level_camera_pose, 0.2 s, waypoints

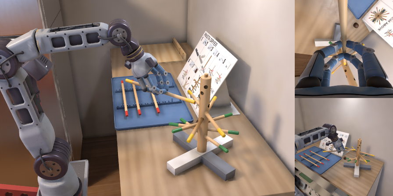R 29 488 952, 51 86 3, 56 -36 75, 6, tips 18 -10 147, 18 12 147, -18 5 145, -18 -5 145. Camera 722, -2 48 88, 100 4 0
R507622488551586503556464575006t500500500i500500500m500500500r500500500

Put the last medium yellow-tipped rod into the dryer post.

R507622488551586503556464575000t500518491i500474488m500479488r500521488
